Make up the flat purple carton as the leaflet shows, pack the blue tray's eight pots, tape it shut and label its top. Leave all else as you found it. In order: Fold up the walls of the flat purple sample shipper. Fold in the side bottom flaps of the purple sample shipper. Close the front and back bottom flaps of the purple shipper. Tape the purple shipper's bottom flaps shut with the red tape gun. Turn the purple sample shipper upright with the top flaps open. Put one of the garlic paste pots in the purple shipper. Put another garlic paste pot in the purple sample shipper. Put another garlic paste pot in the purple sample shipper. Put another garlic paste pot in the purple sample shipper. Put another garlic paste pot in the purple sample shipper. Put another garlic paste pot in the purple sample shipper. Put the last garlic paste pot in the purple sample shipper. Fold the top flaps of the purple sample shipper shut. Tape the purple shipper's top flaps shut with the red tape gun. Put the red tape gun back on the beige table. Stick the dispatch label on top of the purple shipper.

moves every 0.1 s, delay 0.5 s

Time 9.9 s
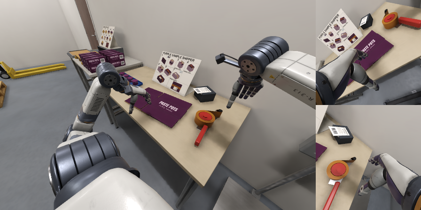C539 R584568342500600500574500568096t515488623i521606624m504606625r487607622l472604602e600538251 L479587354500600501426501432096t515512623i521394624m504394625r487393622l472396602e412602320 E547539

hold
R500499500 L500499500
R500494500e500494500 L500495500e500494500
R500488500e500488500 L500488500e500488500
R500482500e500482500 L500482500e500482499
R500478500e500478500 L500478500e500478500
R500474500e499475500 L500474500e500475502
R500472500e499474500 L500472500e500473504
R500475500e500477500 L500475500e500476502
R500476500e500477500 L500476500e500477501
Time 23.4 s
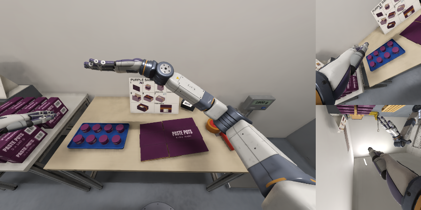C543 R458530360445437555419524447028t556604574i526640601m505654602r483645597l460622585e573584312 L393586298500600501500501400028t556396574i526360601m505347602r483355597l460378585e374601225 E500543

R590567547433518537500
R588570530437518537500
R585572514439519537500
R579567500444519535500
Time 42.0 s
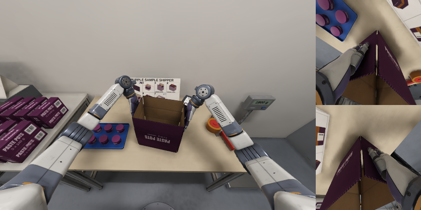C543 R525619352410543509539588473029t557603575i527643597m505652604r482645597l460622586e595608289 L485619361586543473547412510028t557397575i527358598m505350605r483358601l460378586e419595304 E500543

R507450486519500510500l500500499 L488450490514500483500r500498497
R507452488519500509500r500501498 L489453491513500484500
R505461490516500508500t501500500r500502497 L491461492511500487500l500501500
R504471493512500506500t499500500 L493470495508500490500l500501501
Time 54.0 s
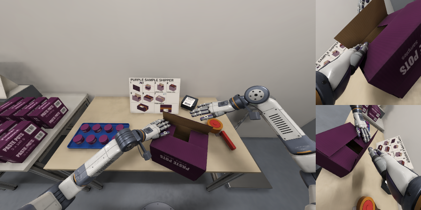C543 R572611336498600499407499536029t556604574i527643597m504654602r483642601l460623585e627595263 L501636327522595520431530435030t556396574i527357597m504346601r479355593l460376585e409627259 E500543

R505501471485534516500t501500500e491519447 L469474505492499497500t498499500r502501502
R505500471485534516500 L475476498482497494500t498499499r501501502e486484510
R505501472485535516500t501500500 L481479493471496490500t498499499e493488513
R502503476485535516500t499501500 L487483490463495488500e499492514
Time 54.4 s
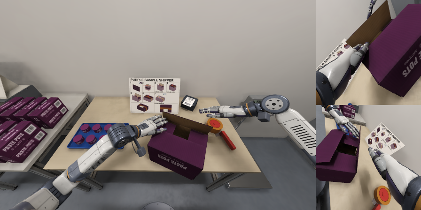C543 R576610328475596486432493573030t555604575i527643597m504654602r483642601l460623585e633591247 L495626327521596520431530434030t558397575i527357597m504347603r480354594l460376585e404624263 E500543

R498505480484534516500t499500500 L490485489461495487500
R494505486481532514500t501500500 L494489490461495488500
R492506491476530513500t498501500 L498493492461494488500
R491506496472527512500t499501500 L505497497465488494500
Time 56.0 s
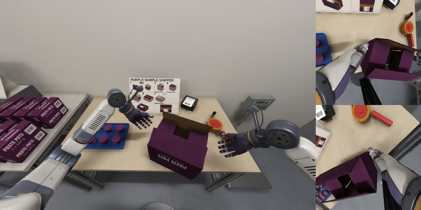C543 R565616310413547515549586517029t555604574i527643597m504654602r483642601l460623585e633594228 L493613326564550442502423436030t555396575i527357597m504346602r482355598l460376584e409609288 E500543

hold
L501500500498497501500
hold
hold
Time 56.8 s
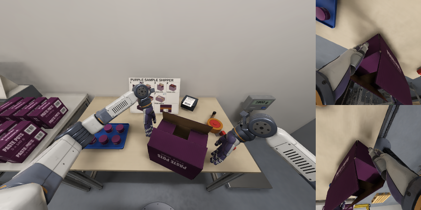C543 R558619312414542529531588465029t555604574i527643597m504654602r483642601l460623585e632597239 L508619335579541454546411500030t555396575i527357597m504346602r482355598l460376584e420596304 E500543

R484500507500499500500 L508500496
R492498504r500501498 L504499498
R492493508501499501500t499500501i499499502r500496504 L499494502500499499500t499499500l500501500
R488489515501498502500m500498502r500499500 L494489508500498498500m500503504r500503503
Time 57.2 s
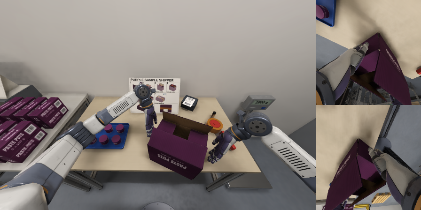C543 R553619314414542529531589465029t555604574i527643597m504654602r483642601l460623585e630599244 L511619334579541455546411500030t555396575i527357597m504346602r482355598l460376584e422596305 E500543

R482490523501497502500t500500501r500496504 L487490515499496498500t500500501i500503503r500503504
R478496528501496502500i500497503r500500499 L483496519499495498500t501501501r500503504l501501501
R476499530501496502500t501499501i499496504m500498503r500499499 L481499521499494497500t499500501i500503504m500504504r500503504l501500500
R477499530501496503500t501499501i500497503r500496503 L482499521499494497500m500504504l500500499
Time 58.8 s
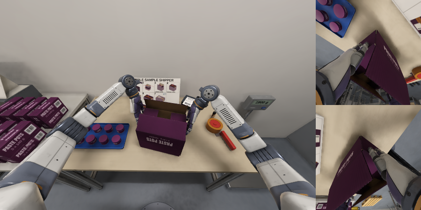C543 R527616348411544511539587471031t555604574i527645595m504655600r482646593l460624584e601605287 L490616356585543470547412509030t556396574i527356596m505346601r482355597l460377586e415589305 E500543

R513500497i500496505m500496505l500499501 L487500503t500500499r500502501l500499499
R514498496t500500499i500500501m500499501l500501498 L486497502i500499499m500501501r500499499l499498497
R511488495504500502500i500503497m500503497l500501498 L488485499503500497500i500497497m500497497r500498498
R507476493508500502500l500502498 L490470496508500494500i500497497m500496496e478495491
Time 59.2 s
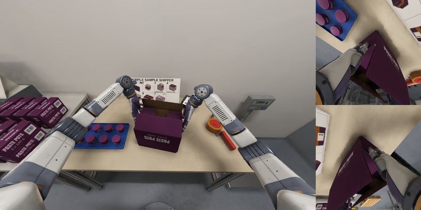C543 R524619353411544509540587472030t556604575i527644596m504654600r482646596l460624584e597605290 L487619360586544473547413510030t556396575i527356597m504346602r482355597l460377586e415589305 E500543

R505463490511500503500m500503497 L489454492512499491500i500498498e471493488
R505454488513501503500i500501499l499502497 L487446488515500490500
R508447488517500504500 L486449482520506490500
R510446489519497504500 L487460476524512491500
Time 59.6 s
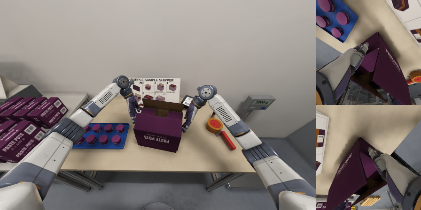C543 R528619352410542510538588473026t556604575i527640601m504650606r482645597l461621587e600605288 L483619361587542473545411510026t556397574i527360600m504351606r482357599l460377586e413589304 E500543

R511457494520487504500 L489476474528520493500
R510471499521477503500l500502498 L490489473530525496500
R509481504521471503500 L491498473531527497500
R510483505522470502500l500502497 L492500471532527498500
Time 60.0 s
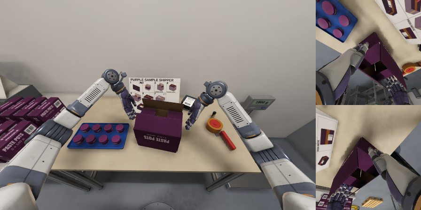C543 R531605348409537516535592485030t556604574i527643597m504654602r482645598l460623586e606603285 L478602358591536479536407496030t556396574i527357597m504347602r482355597l460378587e402587300 E500543

R509485505522470502500 L492500469532527498500
R509486505522470502500 L492500468532528498500
R507490507522470502500 L492501468532528498500
R505494509522471502500l499502498 L492502469532528498500
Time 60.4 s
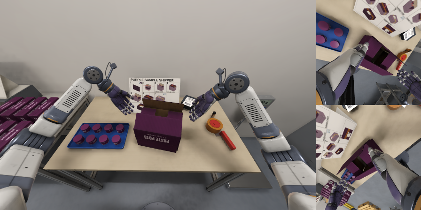C543 R535587346405529510530594517030t556604574i527644597m504654602r482645598l460622587e611599283 L473591348588537470521414454030t556396574i527357597m504347602r482355597l460378587e391588291 E500543

R504501512522471502500 L495505474530528500500
R502505514522470502500l499502497 L498507479529529502500
R501512517521471502500 L501508486527530505500
R499517518522471502500l500500499 L503509491527531508500
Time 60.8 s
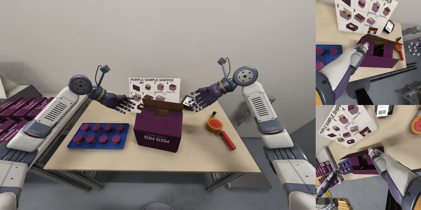C543 R538581346407528478512584554030t556604574i527644597m504654602r482645598l461622587e611597284 L470591335575551458494443418030t556396574i527357597m504347602r482355597l460378587e382591279 E500543

R498519519522471502500l500499501 L505509494526531510500
R497519518522470501500 L505511494526531511500
R496519516523470501500 L505511493527532511500
R495520514522471502500 L506512493527532510500
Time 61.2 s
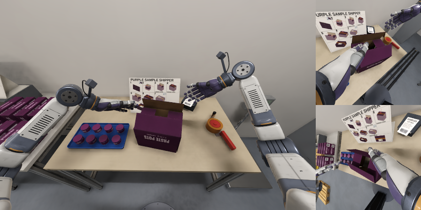C543 R541580350421536451482563576030t556604574i527644597m504654602r482645598l460623585e607595290 L467594324557570458458481411030t556396574i527357597m504347602r482355597l460378587e377593269 E500543

R491522512520474502500 L507511494526532510500l500498498
R486525509517478501500 L510513494524529510500
R479529503511487501500 L522521496516519506500
R474530497 L534529497l500499498
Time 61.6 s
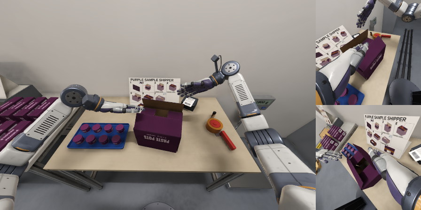C543 R541588356443552436449539576030t556604574i527644597m504654602r482645598l460623585e598593298 L467598321530590469425502434030t556396574i527357597m504347602r482355597l460378586e380594272 E500543

R475527494 L536528498501501500500
R480520495 L530521499l500501500
R488511497 L517511500l500501501
hold
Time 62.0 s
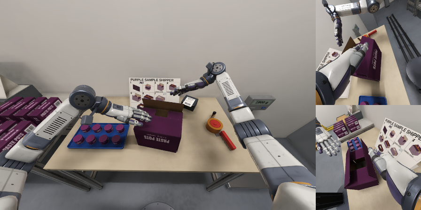C543 R538598361466568435422518560030t556604574i527644597m504654602r482645598l460623585e590590304 L469604320507600496403506475030t556396574i527357597m504347602r482355597l460377585e383595276 E500543

L500500500
hold
hold
hold
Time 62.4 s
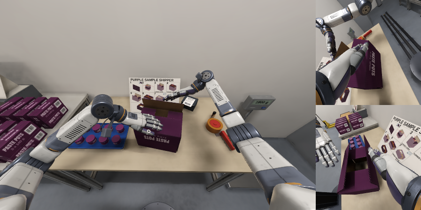C543 R529609360469571437419515557030t556604574i527644597m504654602r482645598l460623585e585596303 L482614319505600501402505482030t556396574i527357597m504347602r482355597l460376584e391602280 E500543

R500500499502499499500 L497505510500498500500
R500500497503498499500 L494512520500495500500
R500501496504498499500 L494518523500493500500
R500501496504498499500 L496522520500492500500
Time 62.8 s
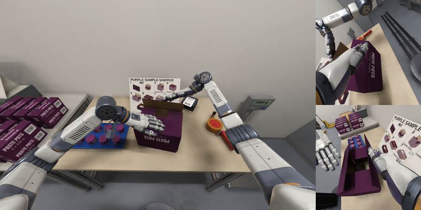C543 R528609360468571437420515557030t556604574i527644597m504654602r482645598l460623585e585596303 L484615319505600501402506482030t556396574i527357597m504347602r482355597l460377585e393603281 E500543

R500500497505497499500 L500525511500489500500r499501501
R500500497505497499500 L502528503500487501500r499501502
R500500496504498499500 L502527498500490501500
R500501495505497498500 L500524496500495501500r499503503
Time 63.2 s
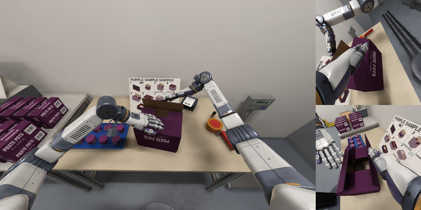C543 R528609359470572438419515557030t556604574i527644597m504654602r482645598l460623585e585596303 L483617323505600501402506479030t556396574i527357597m504347602r482355597l460377585e393603280 E500543

R500505491510494497500i501499501 L500516497m498504504r499502502
R501509486516491496500i501499501 L499510498499499502500i500501500r499502503
R502512484519489496500i502499501 Li500501501m498505506r500503504
R504515484520488495500i503498502 Li500502503m498507509
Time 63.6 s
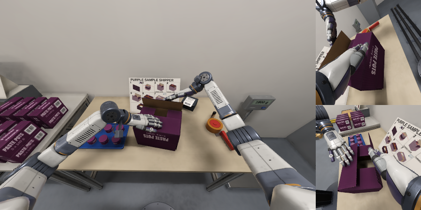C543 R528610358473577442417512555030t556604574i527644597m504654602r482645598l460623585e586597302 L482626328506600502407506465031t556396574i527357597m505345600r483353595l460377585e393607277 E500543

R509519484521487495500i504496504 Li500502502r500505505
R515522483521487495500 Li500503503m497508510
R522522485517488495500i505493508 Li499503503m496507508r499505505
R527522488514490495500i505493508m501498502 Lm496508509
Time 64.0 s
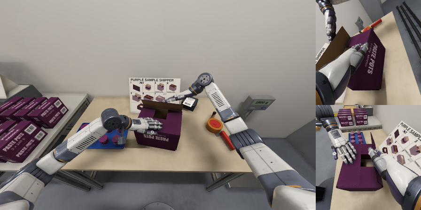C543 R528612355480585452414508550031t556604574i524645595m504654602r482645598l460623585e590600299 L483631328509600505408510461033t556396574i527355595m505342596r482353595l460377585e392609273 E500543

R531520492511492496500i505493508m501497503 Li499503503m496508510r499504505
R531518494509494497500i504492509m502496504 L499507501i500503504r499504505
R530516495507494497500m502496505 Lm496510511
R528515495506495496500i501495506
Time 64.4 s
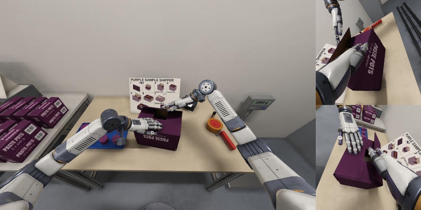C543 R532618350491597477408501538033t556604574i524648591m503655600r482645598l460623585e597605291 L483631327509599505408511462032t556396574i527355595m506343597r483354596l460377585e392609272 E500543

R519511497i500495505 Lm497510511
R509507500501499498500m500494507
Ri499498502 Lm497510511r501504504
Ri498498503 Lm497511511
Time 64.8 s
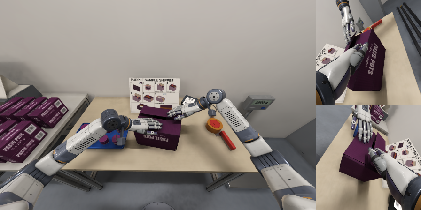C543 R543625347496600494404498528031t556604574i529644596m504656599r482645598l460622585e606607281 L483631328510599505408511461032t556396574i526356596m505343598r482354597l460377585e392609273 E500543

Ri498499502m501492509 Lm497512512
Ri497500501 L500503503497495503500r501504504
Ri497501500m501491510 L504496507499488500500m497512512
Ri496500500m501491510 L510494512501481497500i501502502
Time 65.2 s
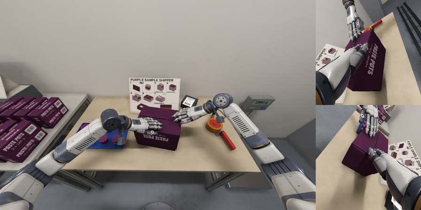C543 R550628345498600501403498524030t556604574i531640600m505657597r482645597l460622585e611607276 L483630328510599506408511461031t556396574i526357597m504344599r481355598l460377585e392609273 E500543

Ri495500500m501490511 L517499515503477495500i500499499m496509509r500499500
Ri495501499m501490511 L520505514504478494500i500498498r500497497
Rm501490510 L519509511504481495500i500498498m499504504r500497497
Ri498501499m501490510 L514512507504486496500m500503502
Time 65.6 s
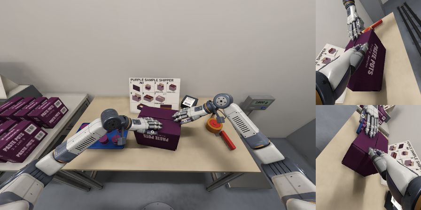C543 R550628345498600501403498523030t556604574i530641600m504656598r482645597l460622585e611607275 L484630328510599506409511460030t556396574i526357598m505345600r482356598l460377585e392610273 E500543

Ri501501498 L510516503503491497500m500501501
R505499500i502500499 L505518501502495499500i500500499m501501500r500500499
R511491499i503499500m502491509 L504520500501497500500m501501501
R517481498i503500500 L503518500500498500500m501500500
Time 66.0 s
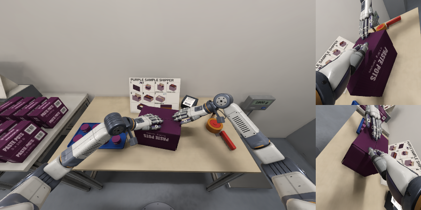C543 R550628345498600501403498523030t556604574i526642599m504654601r482645597l460622585e611607275 L490629333516598513425521437025t556396574i527358598m502355610r483357600l460377585e398616270 E500543

R520474498i501501500m501496504 L502514499498499501500m502502503
R519472498m500505495 Li500501502m503504504r500499500
R516477499m499508492 Li500503505m503505506
R511484500m499507493 Li500502503r500502502l500501501
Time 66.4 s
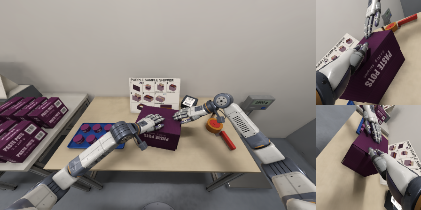C543 R550628345498600501403498524029t556604574i525644597m504652603r482645597l460622585e612607275 L494633335520595522437530429028t556396574i527357597m502350606r482356598l460377585e404623265 E500543

R506493500 Li501503504m503506507r500501501
Li501503504m504507508r500502502
Li501504504m504507508r500503504
L501507500m504508509
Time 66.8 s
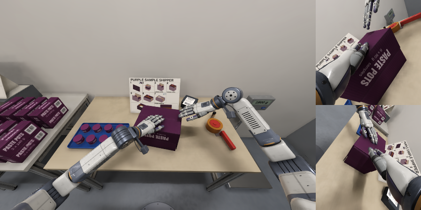C543 R557618344500600500403500524026t556604574i527644596m505646609r482645597l460622585e616602275 L494636335522594526439534428032t556396574i527354593m502345599r482354595l460377584e404625261 E500543

Li500503503m504508509r500504504
Li500504504m504508509r500503503
R500501502 Lm504508509r500503504
R501502503
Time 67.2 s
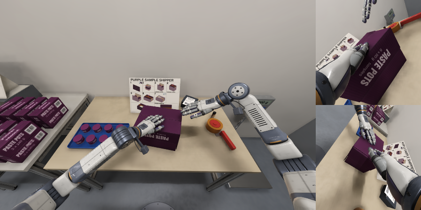C543 R560614343500600500403500524030t556604574i527644597m505653602r482645597l460622585e617600275 L495636335522594526439534428032t556396574i527355595m503345599r482353595l460378585e404625261 E500543

Li500504505m505508509
Lr499502502
Li500505505m505508508r499503503
Lm505509508
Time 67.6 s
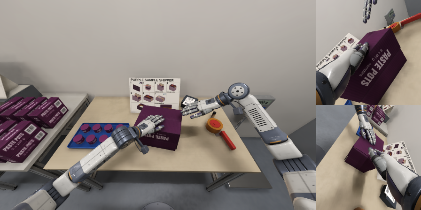C543 R560614343500600500403500524030t556604574i527644597m505653602r482645597l460622585e617600275 L495635335522594526440534428031t556396574i527355595m503345601r483355596l460378585e404625261 E500543

Ri500501498 Li500505505
Rt510493505i499497504m500498502 Li499505506
Rt522468521i497485515m500488511r501494506l501499501 Li499504505m504509509
Rt513438538i495473521m499472518r503485514l504495507 Li499505505r499503502
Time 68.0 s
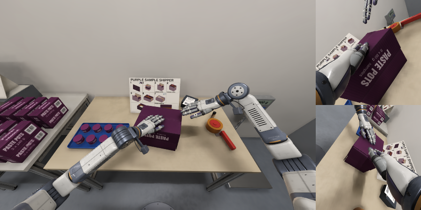C543 R560614344500600500403500524030t556604574i527644597m505653602r482645597l460622585e617600275 L495635335522594526440534428031t556396574i527356596m504346601r483355597l460378585e404625261 E500543

Rt479416544i495473519m499468517r504473519l508488513 Li499504505
Rt442416528m500468511r504476515l509486513 Li499504504m504509510
Rt451446511i499487506m500480505r502484508l507491508 Lr499504504
Rt466472498r501488505 Lm505509509
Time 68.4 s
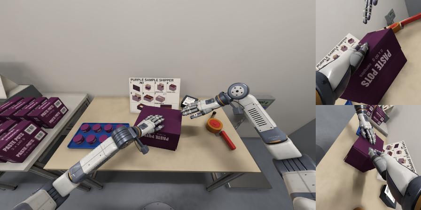C543 R560614344500600500403500524030t559602575i527642599m505653603r482645597l460622585e617600275 L495635335522594526440534428030t556396574i527357596m504347601r483355598l460378585e404625261 E500543

Rl502496503 Li499503504m505508509
hold
Rr500498500
R502501501501500500500t500508502i500494501m500495500r500494500l501497502 Li499503503m504510509
